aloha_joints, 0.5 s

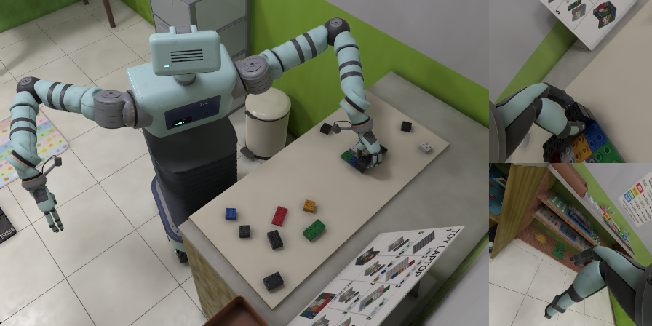R joints -56 50 66 134 107 -63 11, 263 -498 823, 0 0 -100, 100 0 0, 81, tips 13 -10 103, 18 89 104, 3 90 105. L joints 106 118 -95 121 -127 61 -140, 498 457 873, 1 1 -100, -95 -32 -2, 26, tips 13 -20 104, 20 -58 105, 5 -58 105. Torso joints 111. Base. Camera 1049 -216 1892, -55 24 -80, 41 91 0
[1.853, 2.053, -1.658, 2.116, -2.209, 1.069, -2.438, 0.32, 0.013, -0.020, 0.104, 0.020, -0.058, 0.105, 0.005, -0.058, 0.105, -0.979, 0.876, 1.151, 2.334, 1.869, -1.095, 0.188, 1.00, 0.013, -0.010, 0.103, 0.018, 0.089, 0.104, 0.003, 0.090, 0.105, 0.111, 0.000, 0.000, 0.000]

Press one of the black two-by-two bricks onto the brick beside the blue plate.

[1.836, 2.045, -1.672, 2.117, -2.227, 1.040, -2.406, 0.13, 0.017, -0.052, 0.091, 0.018, -0.041, 0.099, 0.004, -0.043, 0.099, -0.979, 0.879, 1.151, 2.334, 1.867, -1.095, 0.192, 1.00, 0.013, -0.010, 0.103, 0.018, 0.089, 0.104, 0.003, 0.090, 0.105, 0.111, 0.000, 0.000, 0.000]
